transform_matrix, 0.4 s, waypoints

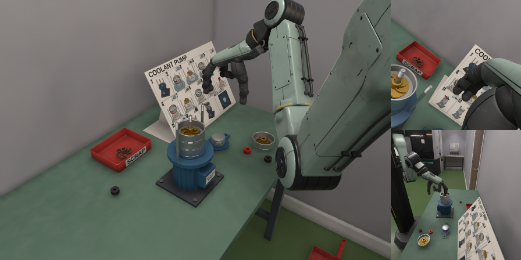R 486 -303 285, 1 -1 -100, 100 7 1, 96, tips 19 -1 149, 30 114 150, 8 113 150, -14 49 80. Camera 85 327 678, 51 -63 -58, -77 -63 1
matrix: -0.069 0.998 0.010 0.486 0.997 0.070 -0.014 -0.303 -0.014 0.009 -1.000 0.285; gripper: 0.096; thumb: 0.019 -0.001 0.149; index: 0.030 0.114 0.150; middle: 0.008 0.113 0.150; ring: -0.014 0.049 0.080

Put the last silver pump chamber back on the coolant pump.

matrix: -0.070 0.998 0.009 0.450 0.997 0.070 -0.014 -0.436 -0.014 0.008 -1.000 0.239; ring: -0.014 0.049 0.079
